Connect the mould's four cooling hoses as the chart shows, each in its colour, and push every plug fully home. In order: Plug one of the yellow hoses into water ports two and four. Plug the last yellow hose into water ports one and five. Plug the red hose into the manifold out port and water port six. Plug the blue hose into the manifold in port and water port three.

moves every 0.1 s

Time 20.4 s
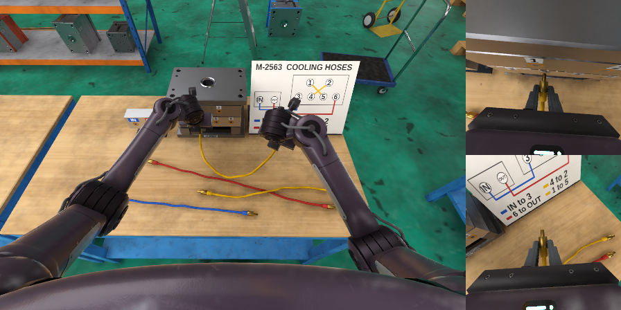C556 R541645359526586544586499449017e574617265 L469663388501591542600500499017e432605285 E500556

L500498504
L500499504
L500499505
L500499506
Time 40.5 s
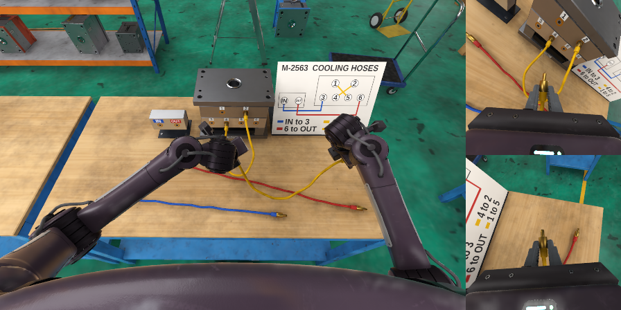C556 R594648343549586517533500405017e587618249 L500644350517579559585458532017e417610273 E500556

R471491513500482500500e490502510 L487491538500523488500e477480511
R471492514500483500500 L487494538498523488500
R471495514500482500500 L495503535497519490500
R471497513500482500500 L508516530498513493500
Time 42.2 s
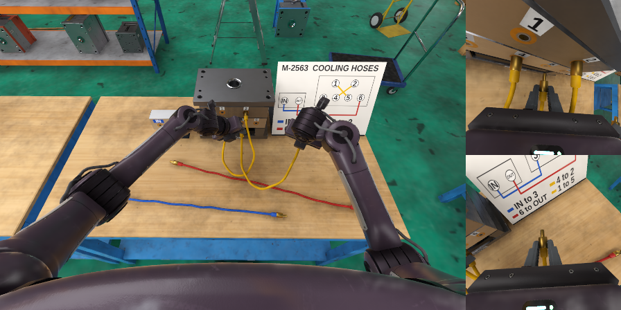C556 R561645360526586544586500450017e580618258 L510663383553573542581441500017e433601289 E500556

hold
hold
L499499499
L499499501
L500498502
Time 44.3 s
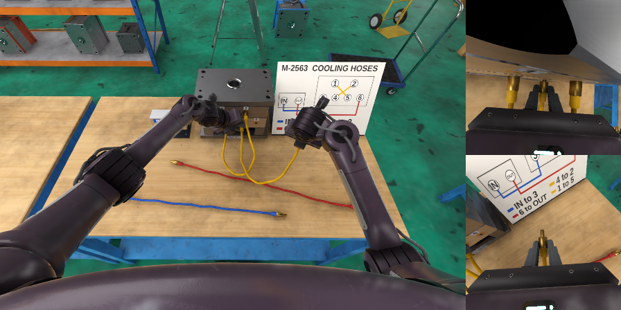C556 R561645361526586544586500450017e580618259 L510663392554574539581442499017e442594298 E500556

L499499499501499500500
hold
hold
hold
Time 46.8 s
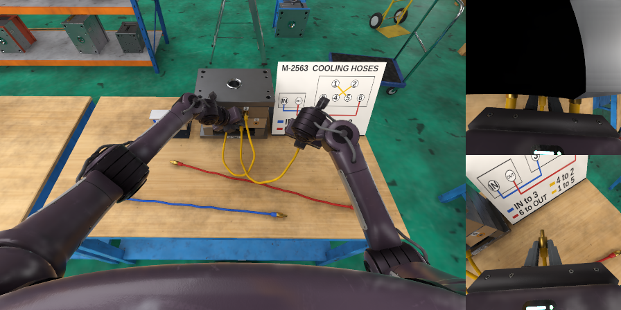C556 R561645360526586544586500450017e580618258 L510663393554574540581441500017e444592298 E500556

hold
L499499498500500500500
hold
hold
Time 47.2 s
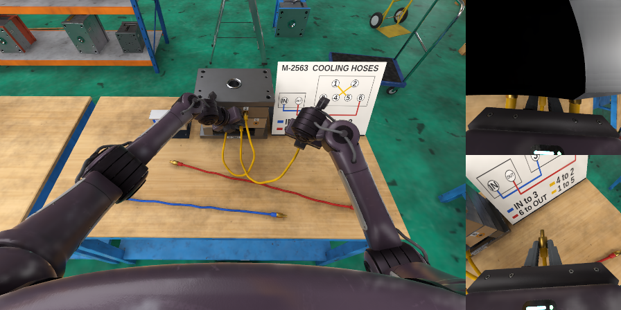C556 R561645360526586544586500450017e580618258 L510663393554574540581441500017e443592297 E500556

hold
L499498497
hold
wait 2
L499498497500500500515
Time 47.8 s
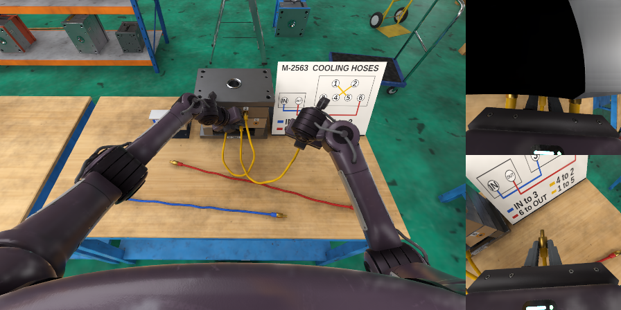C556 R561645360526586544586500450017e580618257 L510663392554574540581441500017e443593297 E500556

L499498497500500500511
hold
hold
hold
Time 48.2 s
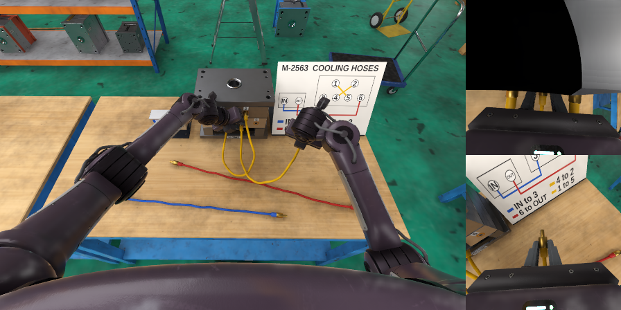C556 R561645360526586544586500450017e580618258 L510663392554574540581441500028e443593297 E500556

R492498500501498501500 L495493496501499500500
R481498501502496502500 L489485491502499500500
R468496503503493503500 L481476482
R456495504503491504500 L475468473
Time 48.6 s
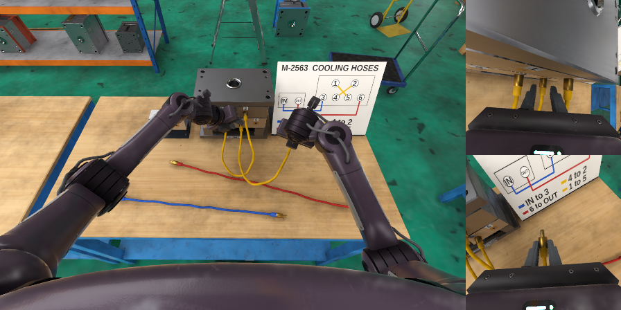C556 R550644361519585549590505457017e579618258 L504655387554573542581441499028e433597292 E500556

R448494505503489505500 L471464468500500500500
R443495506504487506500 L469462465
R440494507504487508500 L462466465501498503500
R439494506503486509500e482497517 L451478468504495508500e456498474
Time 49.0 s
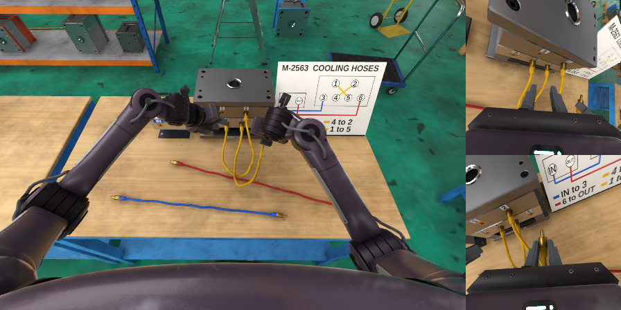C556 R525642364500584555595516475017e574618264 L489640373549575545583444501028e414601282 E500556

R439494505502486508500e479496518 L442490472505493513500
R439494505501486508500e475496517 L436499476505492516500
R443497508500487508500e475494518 L434504478504492517500
R451504514499489507500e479490521 L434506478501492517500
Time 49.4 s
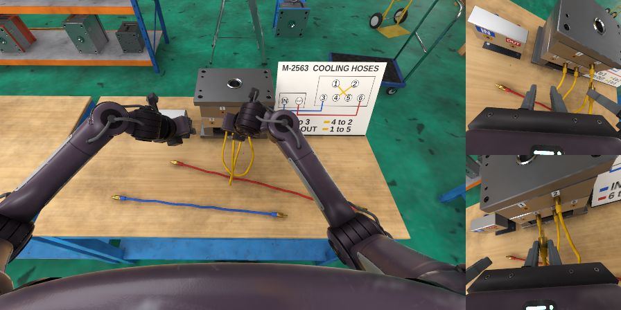C556 R499641368480582553596527495017e565616272 L461640362525580554594465508028e396597269 E500556

R463511520499492506500 L434505478499491517500
R479517525 L434505477497492517500
R493516526 L436505477495493516500
R500509522 L440504477494493514500
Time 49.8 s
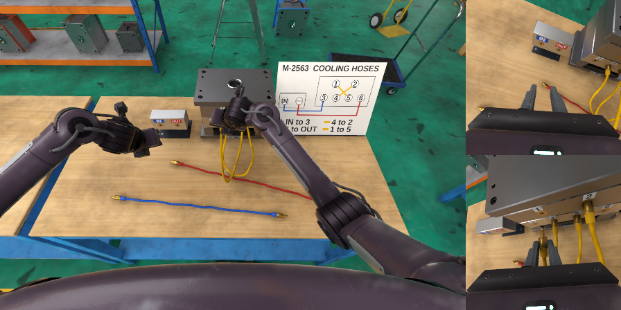C556 R490648379474582551595531499017e559610280 L432642352499585552597489520028e385589259 E500556

R502503515 L449503480494494511500
R503500507501500500500 L463502485494496507500
L478501491496497504500
R502499500 L490500495
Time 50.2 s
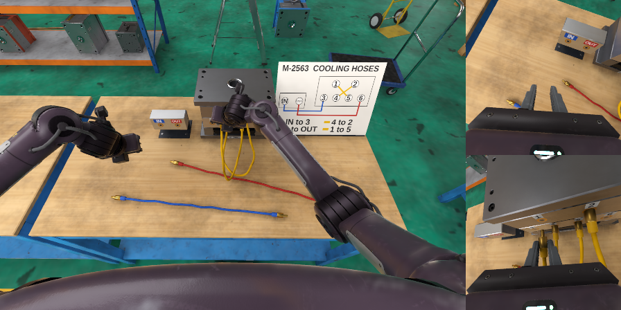C556 R491648383474582552595531500017e558608283 L418644347488588546597500526028e381583256 E500556

hold
hold
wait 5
R502499499
R503499499 L502498499
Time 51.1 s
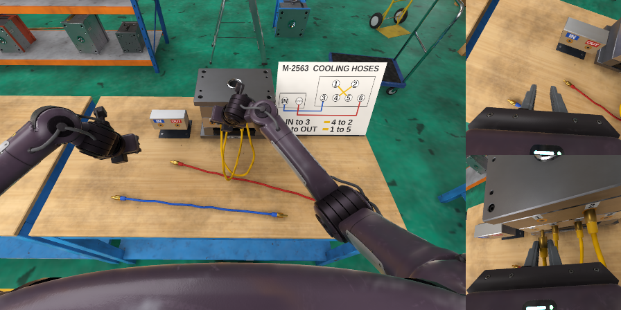C556 R491648383474582552595531500017e558608283 L417644347488588545597500526028e380583255 E500556

R503499499 L503498499
hold
hold
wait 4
R502499500 L501499499
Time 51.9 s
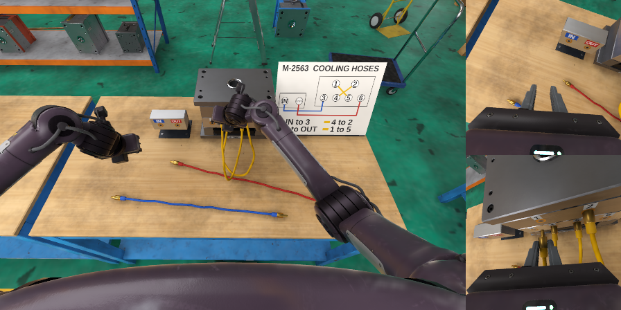C556 R491648383474582552595531500017e558608283 L418643347488588545597500526028e380583256 E500556

R501499501
R501499502
R500499503
R500499503
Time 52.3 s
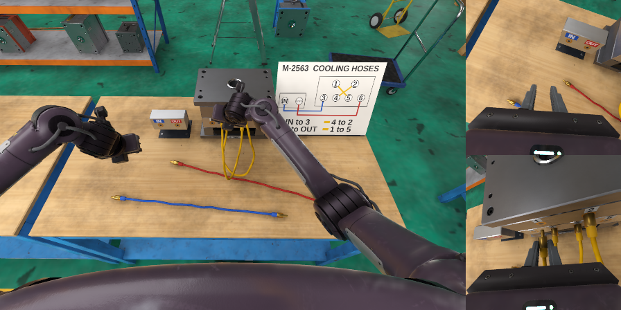C556 R491648385474582552595531500017e557607284 L418643347488588545597500526028e380583256 E500556

R501499503
R501498503
R501498503
R501498503
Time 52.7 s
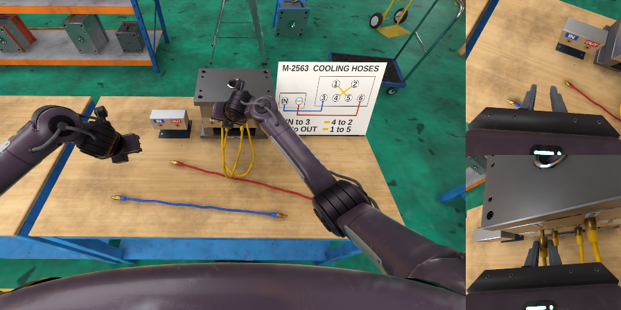C556 R491648387474582552595531499017e557606285 L418643347488588545597500526028e380583256 E500556

R501499504
R501499504
R501499504
R501499505
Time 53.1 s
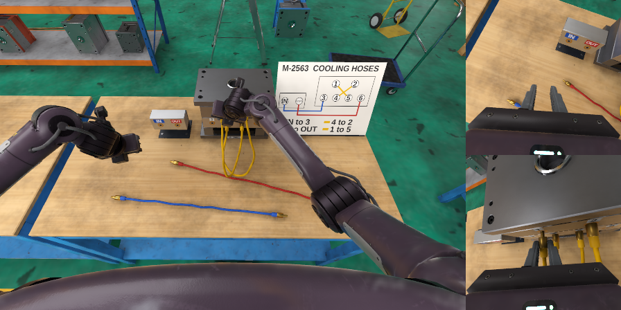C556 R491648389474581552595531500017e556605287 L418643347488588545597500526028e380583256 E500556

R501500505
R502500505
R502500506
R501500507
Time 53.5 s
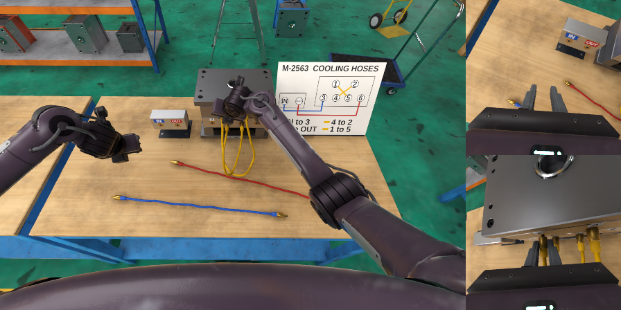C556 R491648391474582551595530500017e555603289 L418643348488588546597500526028e381584257 E500556

R501500508
R502499509
R502499511
R502499511
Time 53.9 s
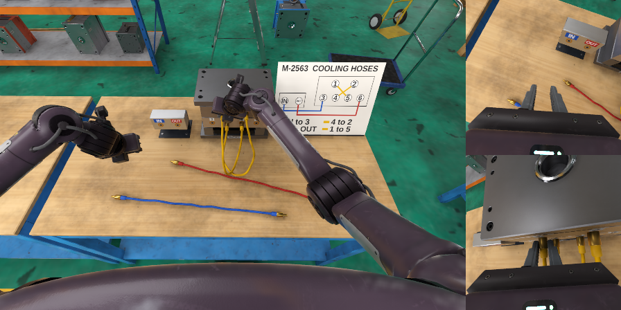C556 R491648393474582550595530500018e553601291 L418643348488588546597500526028e381584257 E500556

R501500500500500500500
R501499499501501501500
hold
R502499499501500500500
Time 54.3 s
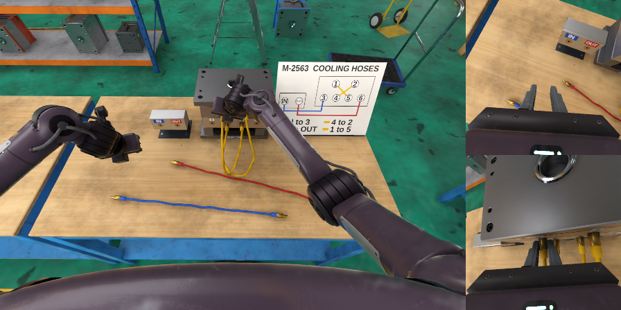C556 R491648392474582551595531500017e553602289 L418644347488588545597500526028e381584256 E500556

hold
hold
R502499498
hold
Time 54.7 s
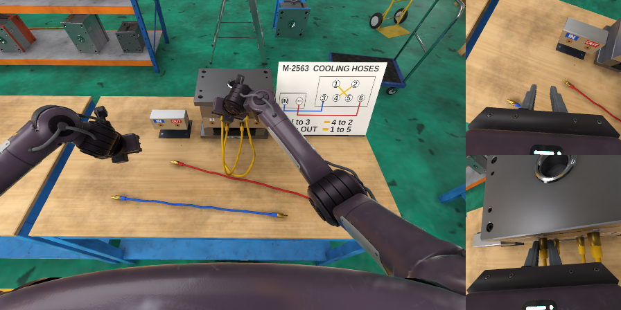C556 R491648392474582551595530500017e554602289 L418643347488588545597500526028e381583256 E500556

R501499497
hold
hold
R502499497501500501515 L501499498500500500504
hold
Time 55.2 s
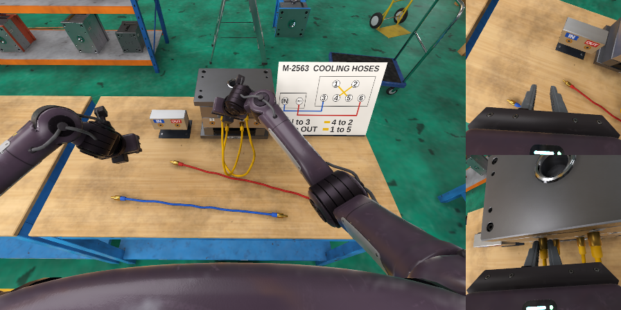C556 R491648392473581552595531500017e554603289 L418644347488588545597500526028e381583255 E500556

R502499497500501500500
hold
hold
hold
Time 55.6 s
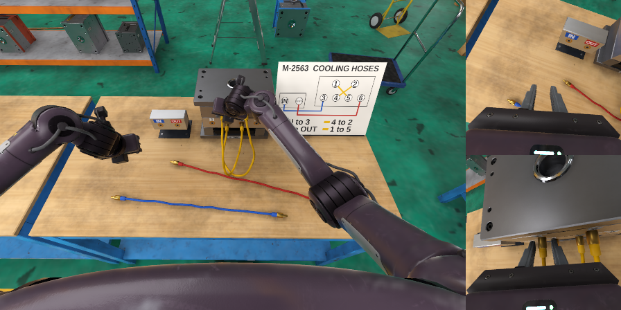C556 R491648392474581552595531499032e554603289 L418643347488588545597500526028e380583256 E500556

R500499499
hold
hold
hold
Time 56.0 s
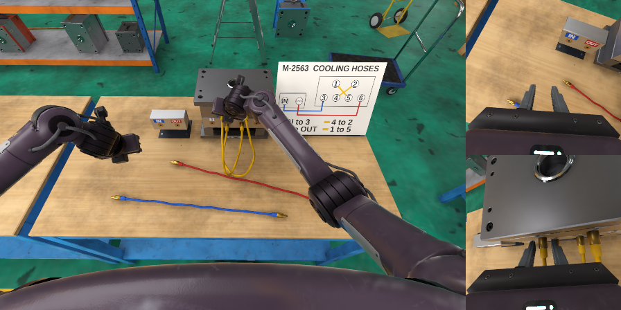C556 R491648392474581552595531499032e554603289 L418644347488588545597500526032e381583256 E500556

R503494495 L504502504503497500500
R506485489 L509509512509492499500
R507481476 L514518519512485497500
R507482460 L518524523513478496500
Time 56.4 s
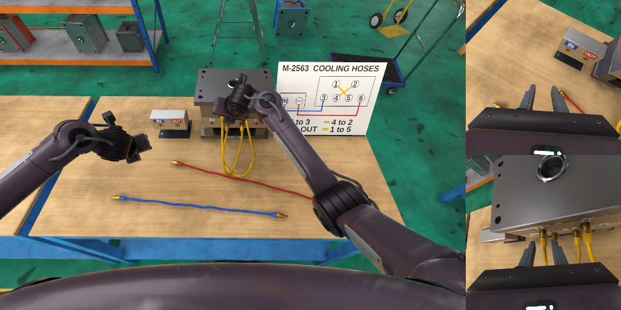C556 R492643386474581552595531500032e557606285 L421648353484583553592494538032e383588256 E500556

R515487452500503499500 L521528522511474496500
R529493451500508498500 L522530517508472496500
R544499457500514498500 L524529513503471496500
R555502466500518497500 L527529509498471496500
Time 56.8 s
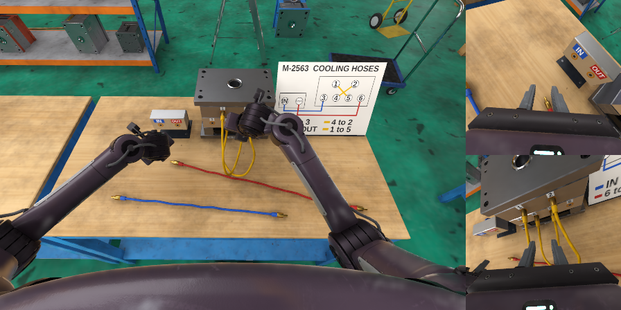C556 R507639365484582556595529485032e565617269 L432663362464580548565484575032e398602263 E500556

R561505472499521496500 L532528504494472497500
R562507473499523496500 L535526498490473497500
R562509472499524495500 L533521494488477497500
R561512471498526495500 L528515492489483498500
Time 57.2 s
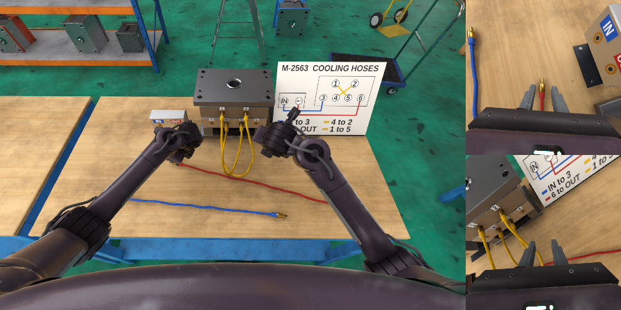C556 R534643353509583556585522453032e580619256 L445674361455587519532495595032e423612273 E500556

R560515471497528495500 L520507493492490499500
R558517471497529495500 L509502496496496499500
R556518471496530496500e517495486 L501500498
R556519471496530497500e509498485
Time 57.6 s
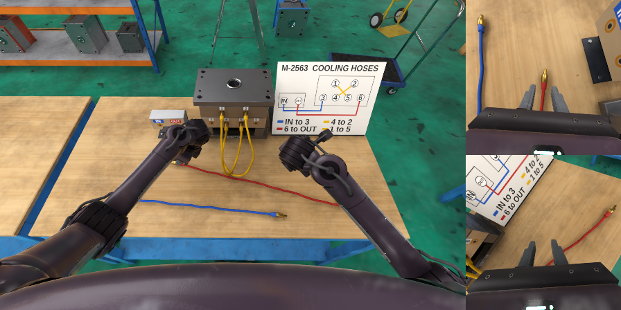C556 R559650341536584541558515420032e592616248 L449675360455588512526500597032e431612276 E500556

R555520471495529497500e507499484 L499500499
R554520471495528497500e504500484
R552521471495527498500e502501484
R549521472496524499500e501500484
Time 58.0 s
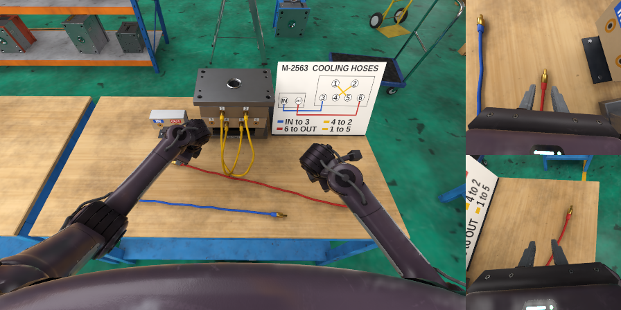C556 R580659330550585519524508403032e595615239 L449675360455588512526500597032e431612276 E500556

R545521474496521499500e500500485
R540521476497518500500
R537522478497516500500
R535522480498514500500
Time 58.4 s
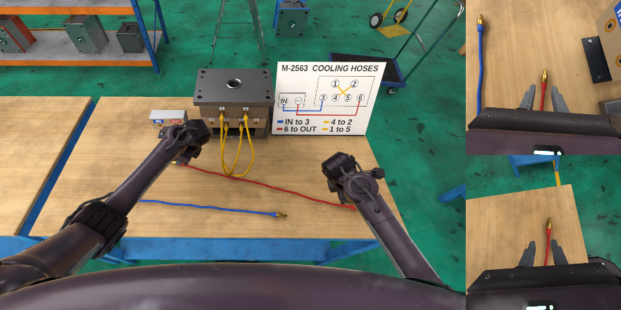C556 R601670318552585498493502400032e594616232 L449676360455588512526500597032e431612277 E500556

R530518483499510500500
R522514487499507500500
R513508491499505500500
R504503496
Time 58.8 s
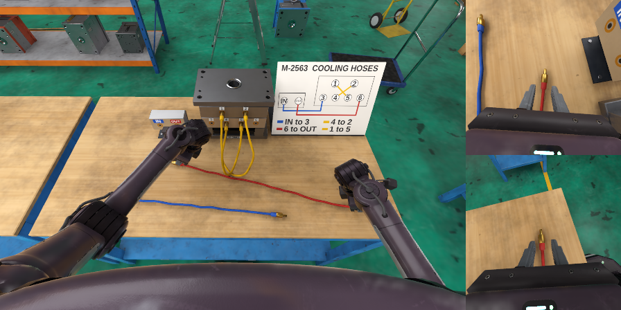C556 R609676314551585492483501401032e594616229 L449676360455588512526500597032e431612277 E500556

R500500498
hold
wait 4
R498499499 L498500498
R497499499
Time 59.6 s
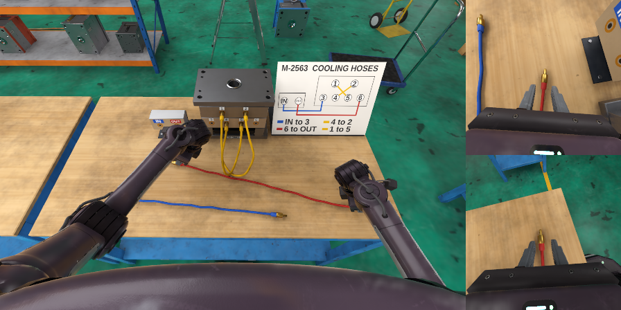C556 R609676314551585491483500401032e594616229 L449676360455588512526500597032e431612276 E500556

hold
L499499499
hold
R500500499 L498500499
R503506500 L493506501
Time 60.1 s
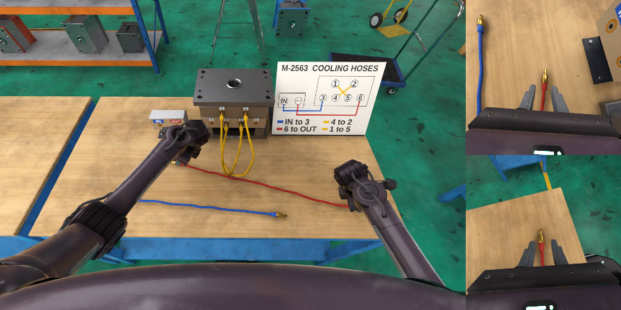C556 R609676314551585492483501401032e594616229 L448676360455588512526500597032e430612276 E500556

R507514500 L487513504500501500500
R508518500 L486518505
R507519500 L488520503
R505516500 L492518501
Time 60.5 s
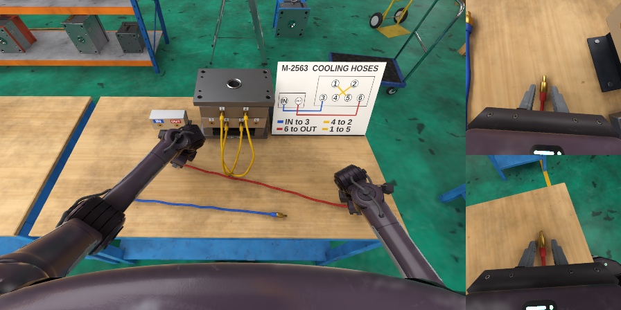C556 R613685314551585491483500401032e595615231 L443685362455588512527501596032e429611278 E500556

R503513499 L495514500
R501507498 L498508500
R500502498 L499503499
hold
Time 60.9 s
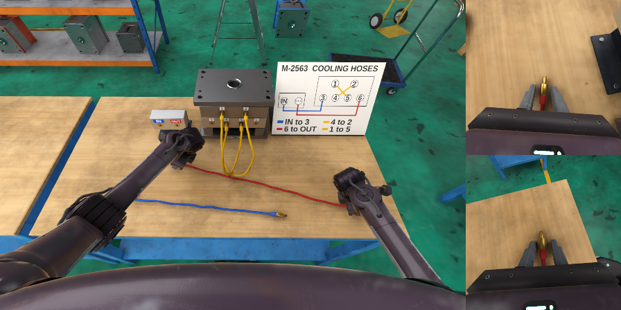C556 R614687315551585492483501401032e595615233 L442687363455588512527500596032e430610280 E500556

hold
R500502499500500500469 L499502499500501500468
hold
hold
hold
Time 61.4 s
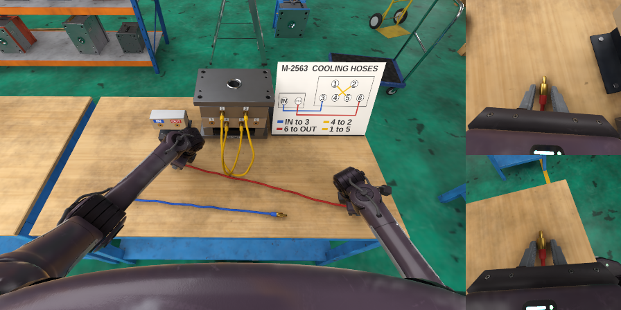C556 R614687314551585491483500402022e595615233 L442687363455588513527500596024e430610280 E500556

hold
hold
hold
hold
R499497500 L500499499
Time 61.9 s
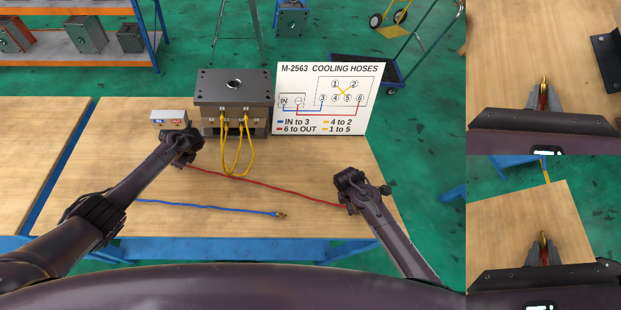C556 R613687315551585491483500402017e595616233 L442687363455588513527500596017e430610280 E500556

R496486500 L502492499
R490470502501498499500 L504481498500500501500
R481457505501494499500 L505470497500502501500
R473452511501488499500 L504464497500507501500
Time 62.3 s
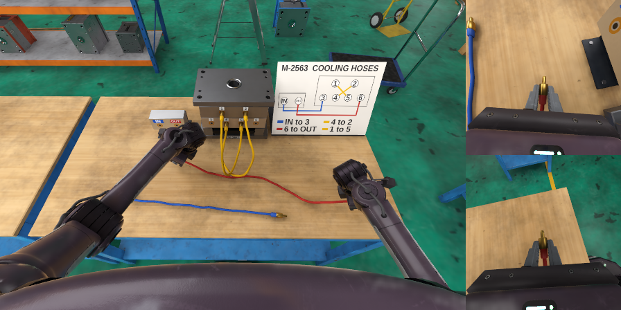C556 R609676315552585495487502401017e595615229 L444680362454588513529500596017e428611277 E500556

R466453520502481500500 L502463499501513501500
R461455527502476500500 L501466502500517500500
R459456529502474500500e492505515 L499471504499519500500e492500497
R458459530503474501500e488508516 L498476504500520500500e492499497
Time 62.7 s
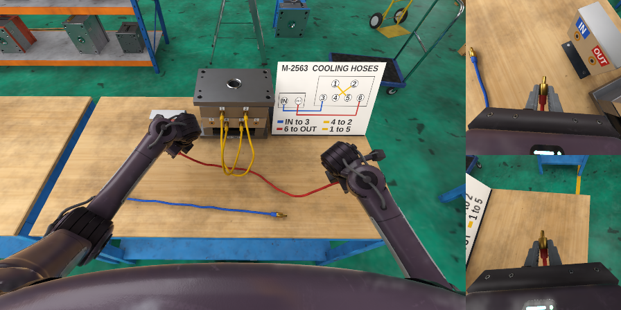C556 R593656327551585516522505403017e595615233 L445665363458588525551500586017e424612274 E500556

R457466529503474501500e486508517 L497479503500520500500e491500495
R456472528503473501500 L498481502500520500500e492500495
R455477528502473501500 L498484502500520500500e492499496
R455483529502473502500 L499488503499520499500e491498498
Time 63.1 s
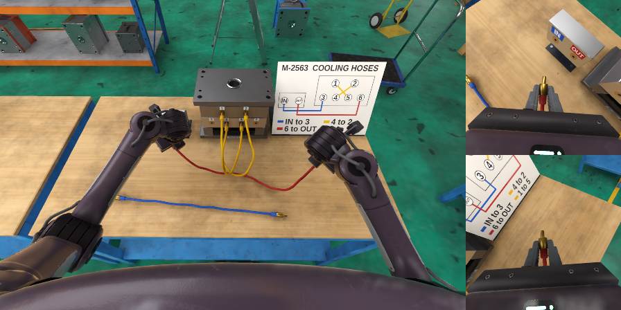C556 R573642340538585537559509420017e588619241 L444657365468587536576500566017e420613271 E500556

R455489529502472503500 L499491503499519499500
R454494528502472503500 L498494502500519500500
R453497528502473502500 L498495502500520500500
R453498527501473503500 L498498502499520500500
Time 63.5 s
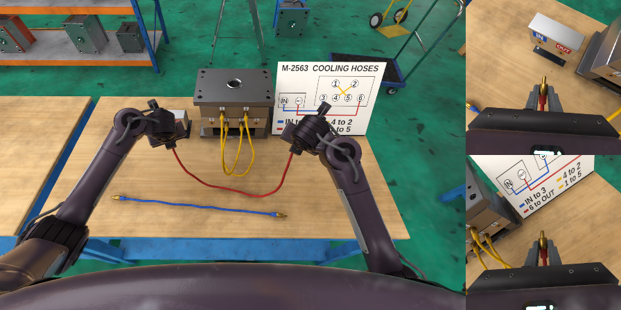C556 R550639355513584552589513456017e578622249 L443654367482588544593501536017e414611269 E500556

R453499526501473503500 L499499503500520499500
R454503527501474503500 L499503505500520499500
R457511528501476503500 L499507509500520500500
R465521526500481503500 L499513513500516500500
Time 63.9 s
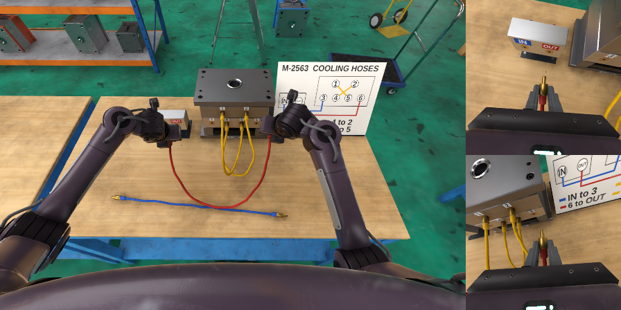C556 R533642366492584553598517489017e566622259 L443656369495588547600500509017e407606269 E500556

R478531523500489502500 L500519516500510500500
R489538519e516489520 L501521519500505500500
R496540517500500500500 L502519519
R499534517 L501512517
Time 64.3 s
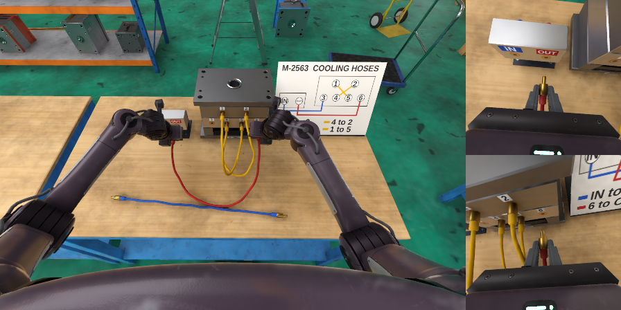C556 R524659376485584551598518500017e570617267 L443666379500589547600500499017e408604274 E500556

R500520518 L501505514
R501508515 L500501509
R502502507 L500499504
R502500501 L501499500
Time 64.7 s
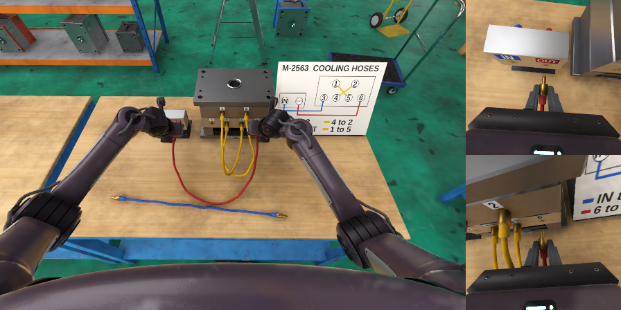C556 R524663382485584552598518499017e569615272 L443667382500588547600500500017e411603277 E500556

hold
hold
hold
hold
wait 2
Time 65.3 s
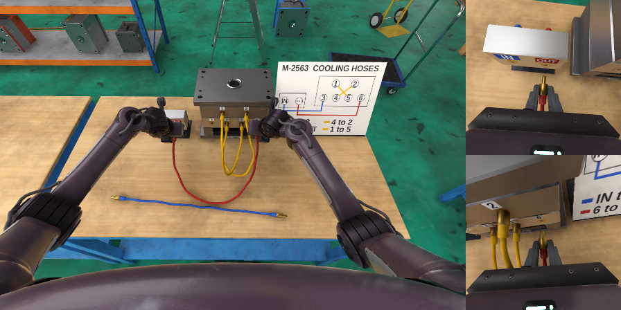C556 R524663382485584552598518499017e569615272 L443667383500588547600500500017e411603277 E500556

L501498499
R502499498
L501498498
L501498498
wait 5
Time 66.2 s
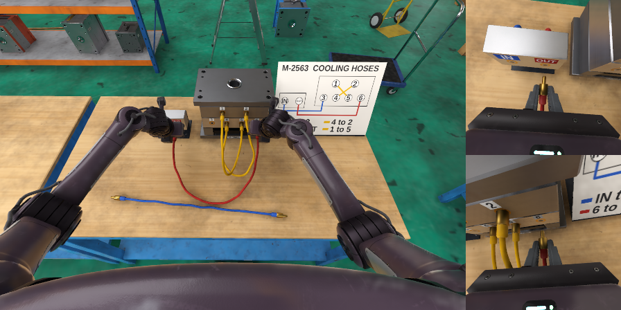C556 R525663382485584552598518499017e569615272 L443667382500588547600500500017e411603277 E500556

R501499500 L501499500
R500499502 L501499502
R500499503 L500499504
R500499503501500500500 L500499504501501500500
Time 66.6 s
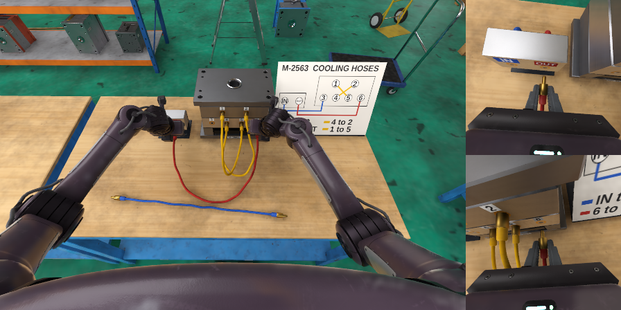C556 R524663383485584552598518499017e569614273 L443667384500588547600500500017e412603278 E500556

R500498504 L500499504
R500498504 L500498504
R500498503 L501498504
R500499503 L501499504
